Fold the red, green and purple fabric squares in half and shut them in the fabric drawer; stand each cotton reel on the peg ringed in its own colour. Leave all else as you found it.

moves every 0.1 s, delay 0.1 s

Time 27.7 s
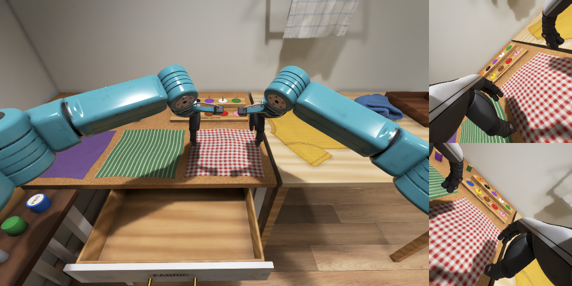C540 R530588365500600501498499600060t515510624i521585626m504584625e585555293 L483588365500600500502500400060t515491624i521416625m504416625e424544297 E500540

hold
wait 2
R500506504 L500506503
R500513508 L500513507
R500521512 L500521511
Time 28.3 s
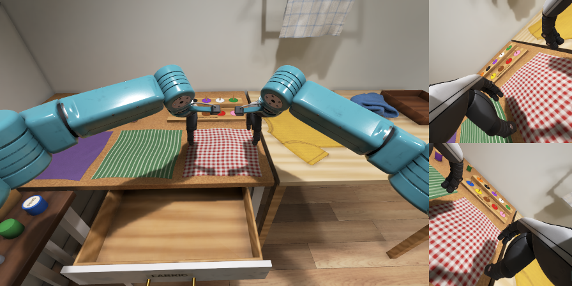C540 R529590366500600501497499600060t515510624i521585626m504584625e584556293 L482590366500600500503500400060t515491624i521416625m504416625e424545297 E500540

R500525515500501500500 L500525514
R500527516 L500527515501501500500
R500527516 L500527515
R500522511500500500500 L500522510
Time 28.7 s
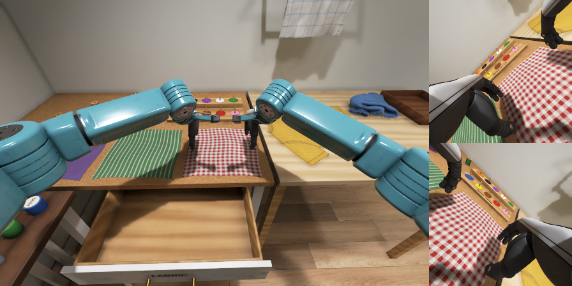C540 R529600372500600500498500600060t515510624i521585626m504584625e579560294 L482600372500600500502500400060t515491624i521416625m504416625e429551297 E500540

R500516506 L500516506
R500512502 L500512502
R500510501 L500509501
R500508501 L500508500
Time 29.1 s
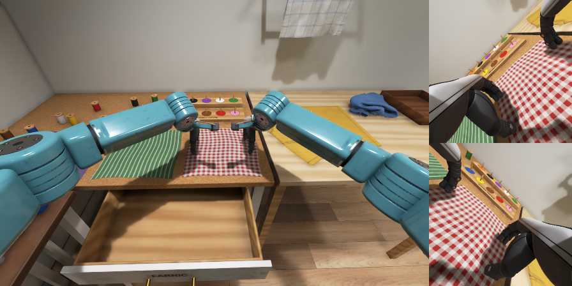C540 R529607375500600500498500600060t515510624i521585626m504584625e577563293 L482607374500600500502500400060t515491624i521416625m504416625e431554297 E500540

R500508500 L500508500
R500507499 L500507500
R500505500 L500505500
L500503500
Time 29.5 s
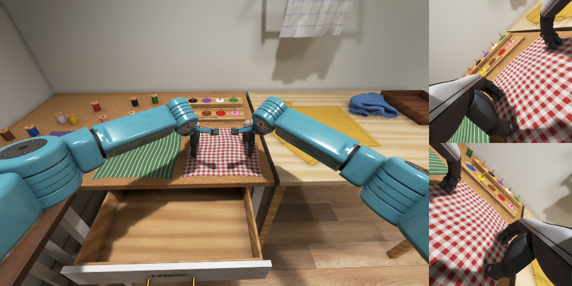C540 R530610375500600500498500600060t515510624i521585626m504584625e576564293 L482610374500600500502500400060t515491624i521416625m504416625e431556297 E500540

R500502500
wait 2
Rt500505500i500496500m500495500 L500503500t500494500i500505500m500505500
R500503500
Ri500496500 Li500505500
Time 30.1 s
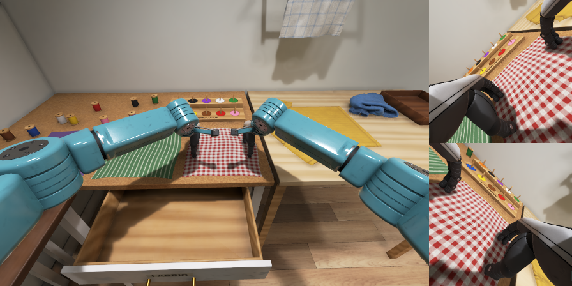C540 R529610375500600501498499600057t515510625i521582626m504583625e576564293 L482610374500600501502501400056t515489624i521419625m504417625e432556297 E500540

Rt500505500i500495500m500495500 Lt500494500i500505500m500505500
Ri500495500m500495500 Li500505500m500505500
Ri500495500 Li500505500
Ri500494500m500495500 Lt500495500i500505500m500505500
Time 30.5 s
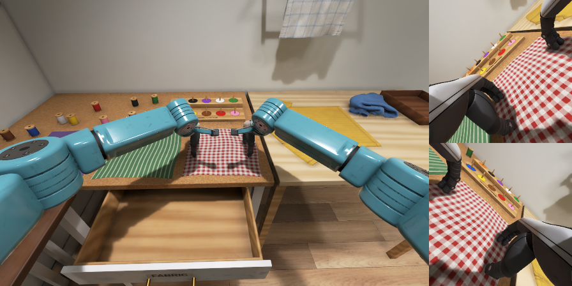C540 R529610375500600501498499600052t515512625i521577626m504580625e576564293 L482610374500600501502501400050t515487624i521422626m504421625e432556297 E500540

Rt500505500i500494500m500495500 Li500506500m500505500
Ri500494500m500495500 Lt500495500m500505500
Rt500505500i500493500m500495500 Li500506500m500505500
Rt500505500i500498499m500495500 L500504499t500495500i500502499m500505500
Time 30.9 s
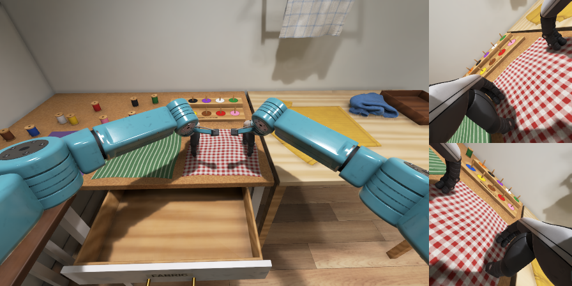C540 R529610375500600501498499600045t515515625i521575626m504574625e576564293 L482610374500600501502501400044t515484624i521424626m504427625e432556297 E500540

Rt500505500m500495500 Lm500505500
Rt500505500m500495500 Lt500495500m500505500
Rt500505500m500495500 L499504500499500500500m500505500
Rt500506500m500495500 Lt500495500i500499500m500505500
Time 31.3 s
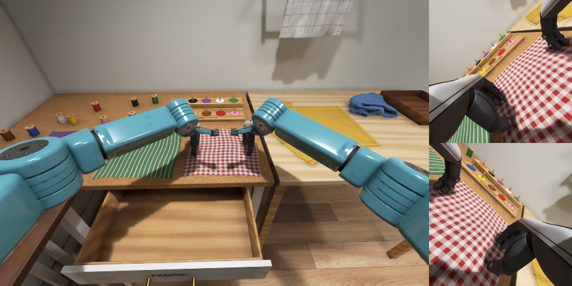C540 R529610375500600500498500600038t515518625i521573625m504568625e576564293 L482610374500600501502501400038t515481624i521426625m504430626e432556297 E500540

Rm500495500 Lt500495500m500501500
Rt500502499i500501500m500494499 Lt500495500
Rm500494499 Lt500495500
Rm500494499 Lt500495500
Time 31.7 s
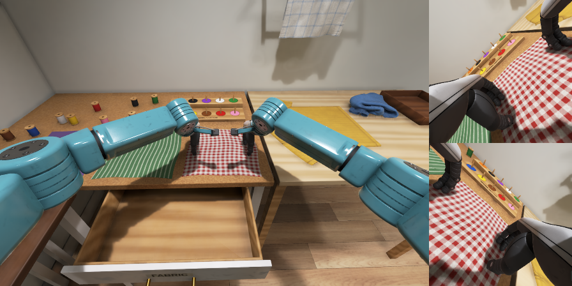C540 R529610375500600500498500600035t515518624i521574625m504562625e576564293 L482610374500600500502500400035t515477625i521425625m504430626e432556297 E500540

Rm500495500 Lt500494500
Rt500501500m500496500 Lt500494500
Rm500496500 Lt501493498i500503500m500503499
Rm500496500 Lt502481495i500511499m500507498
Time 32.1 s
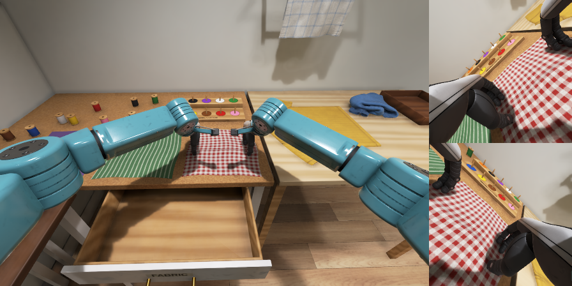C540 R529610375500600500498500600033t515518624i521574625m504557625e576564293 L482610374500600500502500400033t515476625i521426625m504431625e432556297 E500540

Rm500496500 Lt503470489i499518496m500510496
Rm500496500 Lt503470488i499517495m500510496
Rm500495500 L500503501t502480492i499514496m500508498
Rm500495500 Lt501489496
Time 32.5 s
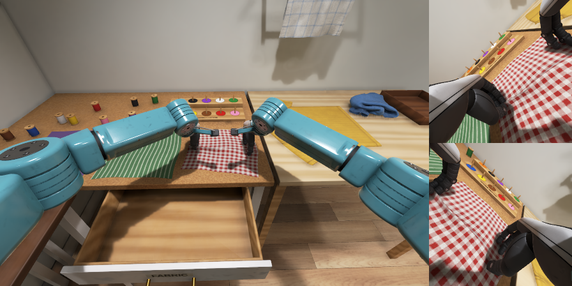C540 R529610375500600500498500600031t515518624i521574625m504554626e576564293 L482611374500600500502500400000t517453618i520439622m504441622e432556297 E500540

Rt501509499i500496500m500498499 Lm500505499
Rt502521496i500488498m500495497 Lt501487494i500511496m500507498
Rt503531491i499481495m501491494 Lt501486494i500513496m500508498
R500502500t503530490i499482495m501489495
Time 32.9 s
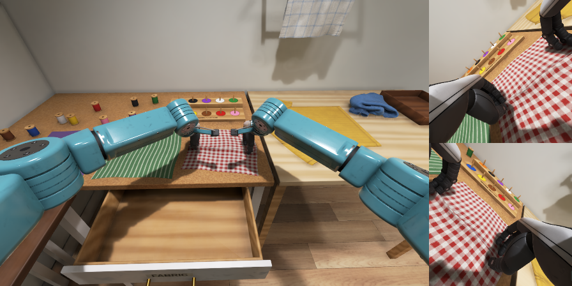C540 R529611375500600500498500600006t516534621i521563623m504548623e576564293 L482611374500600500502500400000t517453619i520438623m504442623e432556297 E500540

R500500501t502520493i500487497m501491497
Ri500493498m500492497 Lt501484493i500515495m501508497
Rt501511496i500491497m500493498
Rt500512495i499490496
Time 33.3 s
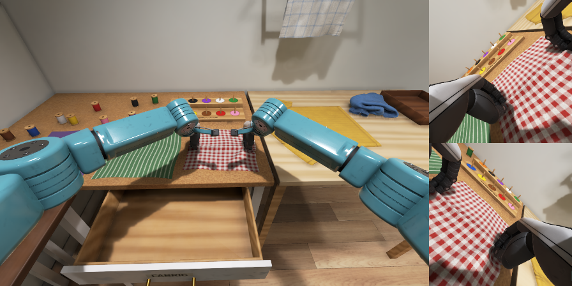C540 R529611375500600500498500600000t518546618i521556622m506542621e576564293 L482610374500600500502500400000t517453620i521438624m505443624e432556297 E500540

Rt500512495i499489496 Lt501483492i500516494m500509496
Rt500513495i499487496
hold
Rt501511495i500488495 L500503500
Ri500486494
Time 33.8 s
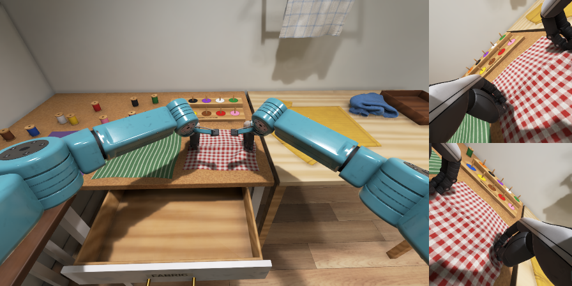C540 R529610375500600500498500600000t516550618i521556624m505539621e576564293 L482610374500600500502500400000t518453620i522438625m504444624e432556297 E500540

Lt501482491
Rt502511495
hold
hold
Li499517493
Rt502511494
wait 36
R500499501 L500501500
R500497501 L500498500
R500493500 L500494500
R500490500 L500490500e498492501
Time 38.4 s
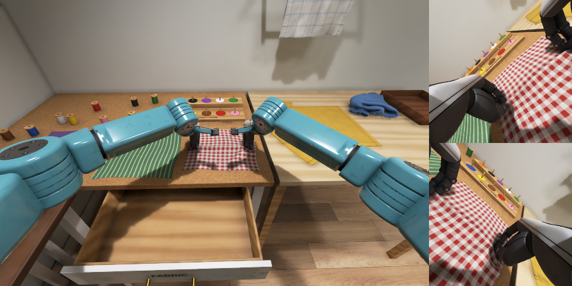C540 R529609375500600500498500600000t516551618i521556624m505539621e577563293 L482609374500600500502500400000t518453620i522438625m504444624e431555297 E500540

R500489500t499487506i500502501m499508504 L500489500e498491501
R500490500t499490506i500499501 L500490500
R500490500 L500490500
R500490500t498497503i500497501m500507503 L500490500
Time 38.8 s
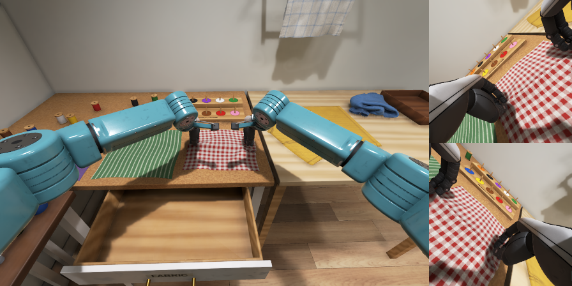C540 R529605375500600500498500600000t517543623i521557625m504545624e577562294 L482605374500600500502500400000t518453620i522438625m504444624e431552297 E500540

R500492500t499500501i500496500 L500492500
R500495500i500495500m500504501 L500494500
Rt500506498i500495498m500500499
R500499500t499503499i500498499m500500499
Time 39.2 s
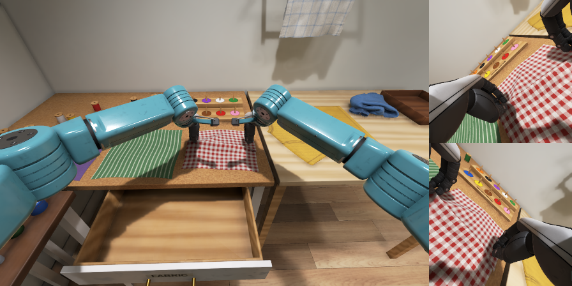C540 R529602375500600500498500600000t516542624i521553626m504549625e577561294 L482602374500600500502500400000t518453620i522438625m504444624e430551297 E500540

hold
Rt500500499i500500499m500502500 L500500500
R500501499t499491500i500508500m500511501
R499502497t500482501i500513501m500518502
R499503496t499478501i500518501m500519501
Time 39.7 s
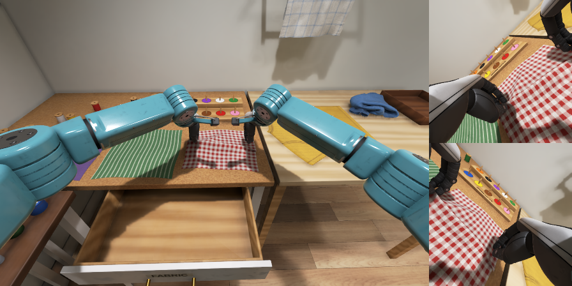C540 R529602374500600500498500600002t515539624i522558625m504555625e577561294 L482602374500600500502500400000t518453620i522438625m504444624e430551297 E500540

R499503496i500514500m500513499
R499503496t500491500m500509499
R499503496
R500503496
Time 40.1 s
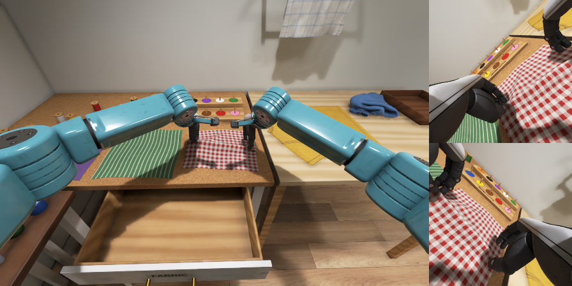C540 R529603373500600500498500600038t515520625i522574625m504573625e578562293 L482602374500600500502500400000t518453620i522438625m504444624e430551297 E500540

R499503496
R499502497
hold
hold
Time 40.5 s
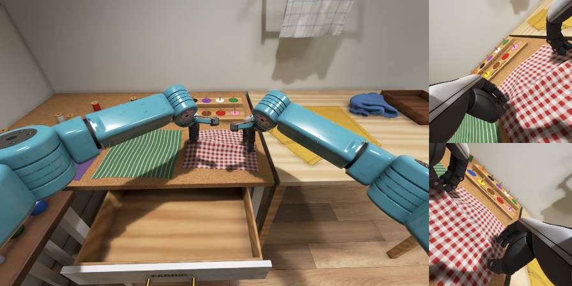C540 R529604371500600500498500600040t515519625i522574625m504574625e579563293 L482602374500600500502500400000t518453620i522438625m504444624e430551297 E500540

R500502500 L500502500
R499504500 L500505500
R499506500 L500508499
R500507500 L500509499
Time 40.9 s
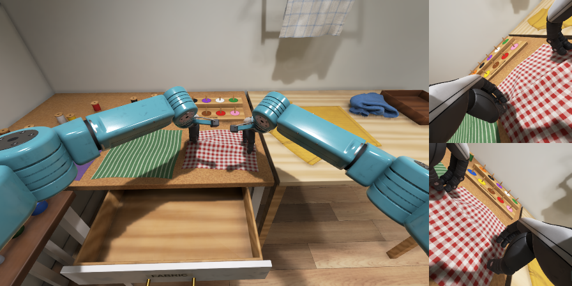C540 R528606371500600500498500600040t515519625i522574625m504574625e579563293 L482604374500600500502500400000t518453620i522438625m504444624e430552297 E500540

R501507499 L500510499
R500508499 L500511500
R500508500 L500511500
R500507501 L500510499
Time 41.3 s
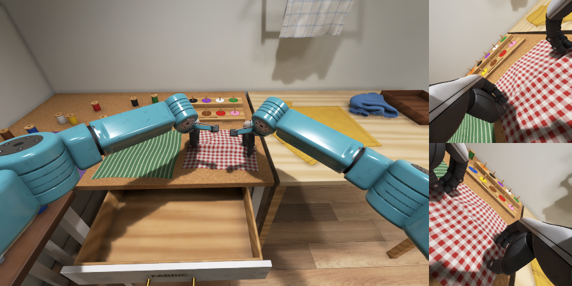C540 R529609371500600500498500600040t515519625i522574625m504574625e579565292 L482608374500600500502500400000t518453620i522438625m504444624e431554297 E500540

R500506500 L500508499
R500504500 L500506500
R500502500 L500503500
hold
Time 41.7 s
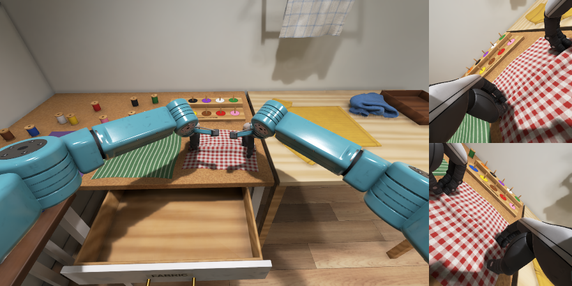C540 R529610371500600500498500600040t515519625i522574625m504575625e578566292 L482610373500600500502500400000t518453620i522438625m504444624e431555297 E500540

hold
Rt500496500i500504500m500504500 Lt501484493i498515494m500507497
Rt500489499i500509500m500511500 Lt499501500i498504498m500496500
Rt500481499i500514500m500518500 Lt498524504i499488501m500486501
Rt501475499i500515500m500523499 Lt498535504i500480501m501480501
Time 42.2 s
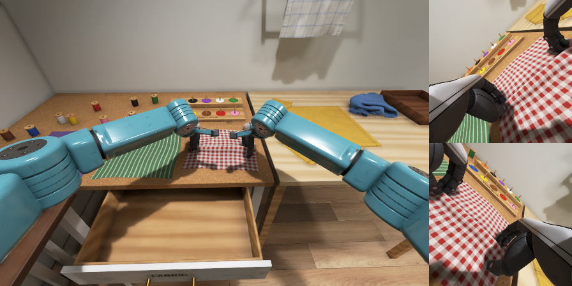C540 R528610371500600500498500600057t515511624i522583626m504582625e578566292 L482610373500600500502500400003t517457621i521437624m504440624e431555297 E500540

Rt501481499i499512500m500521499 Lt498535503i500478501m500474501
Rt500495500i499506500m501516499 Lt499524500i500479500m500478500
Rt500504501i500501500 Lt500516499i500485499m500483499
Rt500504501i500501500m500505499 Lt500515499i501486499m500487499
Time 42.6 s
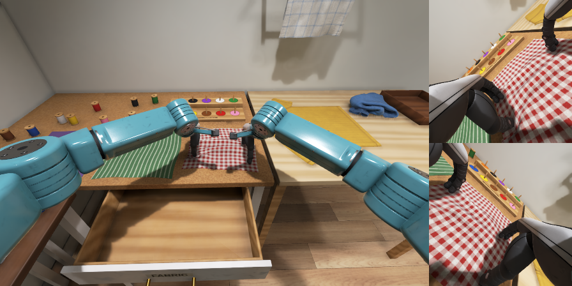C540 R528611371500600500498500600087t515496624i521593626m505604624e579566292 L482610373500600500502500400052t515485624i521421625m504414624e431555297 E500540

Rt500510501i500496500m500494501 Lt500514500i501487500m500497500
Rt500518501i500490500m500488501 Li501493501m500499501
Rt501525500i500485500m500486501 Lt501492501i500505501m500504501
Rm500489501 Lt501478499i500515499m500507500
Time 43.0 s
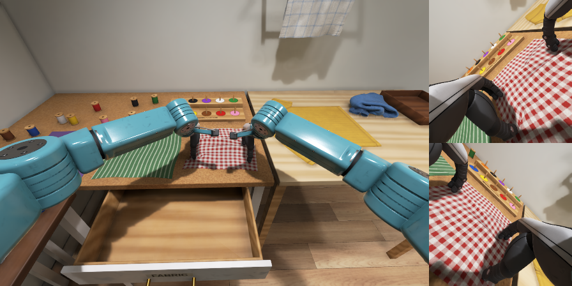C540 R529610371500600500498500600066t515508625i521584626m505594625e579566292 L482610373500600500502500400067t515495624i521415625m504410625e431555297 E500540

Rt501513499m500492500 Lt502465495i499523497m500511499
R500503501t500487499i500511500m499500500 Lt502469494i499518497m500510499
Rt499479499i500515500m500505500 Lt502482496i500511498m500510499
Rt499477498m500506500 Lt500499500i500503500m500509500
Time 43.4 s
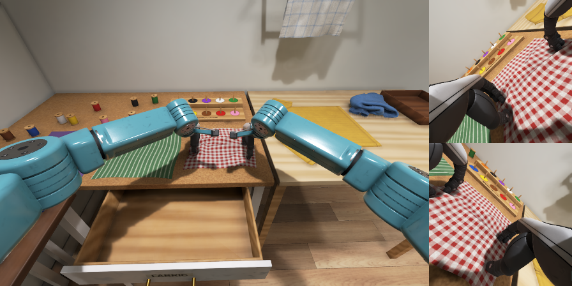C540 R529610371500600500498500600065t515509625i521588626m504590625e578565292 L482610373500600500502500400018t517461619i520438622m504420624e431555297 E500540

Rt500482498i500508499 Lt499506503i500499501
Rt500496499i500506499m500504500 Lt499508503i500498502m500504501
Rt500504501 Lt499507503i500498502
Rt500507501m500503501 Lt499505502
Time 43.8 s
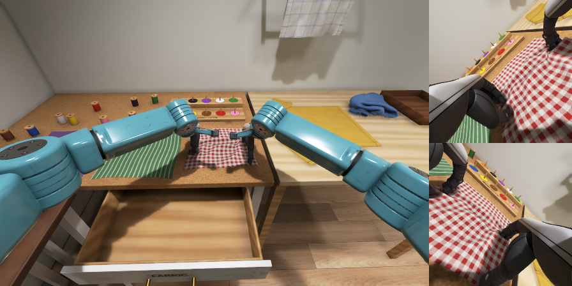C540 R529610371500600501498499600084t515495624i521594625m504593625e579566292 L482610374500600500502500400023t516468623i521437624m504425625e431555297 E500540

hold
Lm500503500
Lt500502500
Ri500501499 Li501499500
hold
Ri501500500
Lt500502500
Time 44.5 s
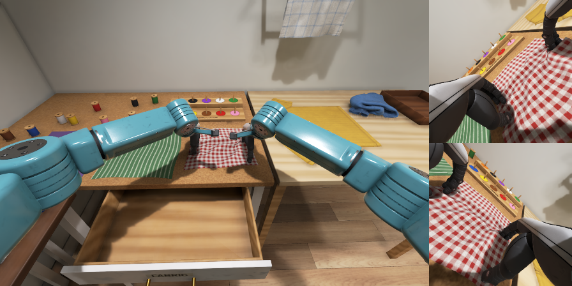C540 R529610371500600501498499600079t515500624i521595625m504593625e579566292 L482610374500600501502501400027t515472624i521436625m504425625e431555297 E500540

Rm500503500 Lm500502500
Ri500499500 Lt500501501i500499501
hold
hold
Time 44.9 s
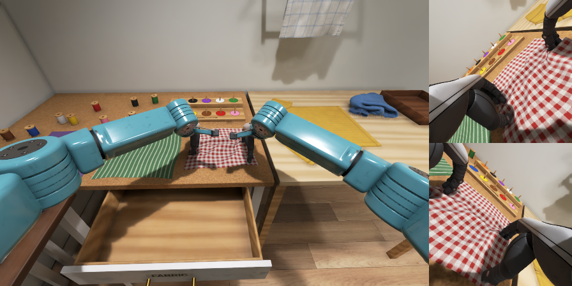C540 R529610371500600501498499600079t515500624i522594625m504593625e579566292 L482610374500600501502501400028t515473624i521436625m504425625e431555297 E500540

Lt500501500
Lt500501500m500502500
hold
Rm500504501
Rt500501500
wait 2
R500500501 L500500499m500501500
R500497501 L500497499t500503500i500496500m500501500
R500492501 L500493499t500506500i500493500m500499500
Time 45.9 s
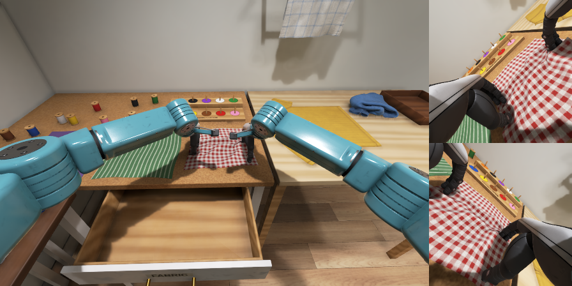C540 R529610371500600501498499600079t515501624i522594625m504595626e579565292 L482610373500600500502500400027t515473624i521435626m504427625e431555297 E500540

R500488500m500499499 L500488498t500507500i500491500m500498500
R500486500m500497499 L500486498
R500487500 L500487498
R500487500 L500487498
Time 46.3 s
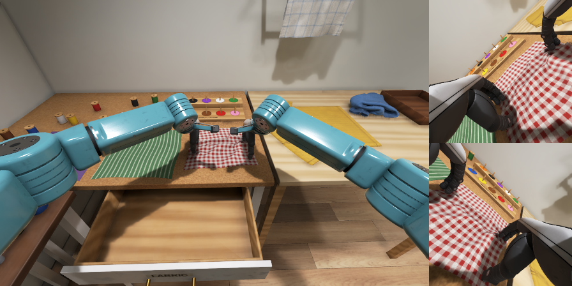C540 R529605371500600500498500600079t515501624i522594625m504595625e579563293 L482605372500600500502500400039t515480624i521426626m504426625e429553297 E500540

R499487500m500499500 L500487498
R500487500 L500487498
R500488500 L500488498
R500490500 L500490499
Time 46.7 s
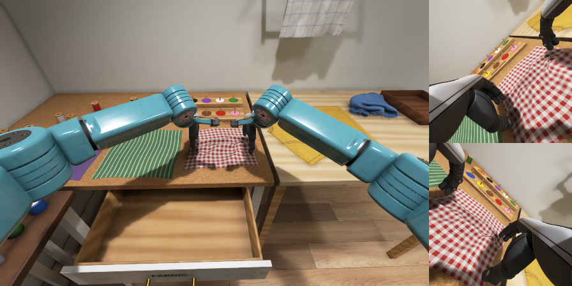C540 R529600371500600500498500600078t515501624i522594625m504594625e579561293 L482600371500600500502500400040t515481624i521425626m504426625e428550297 E500540

R500493500 L500493499e499493501
hold
L500499500
L500500500
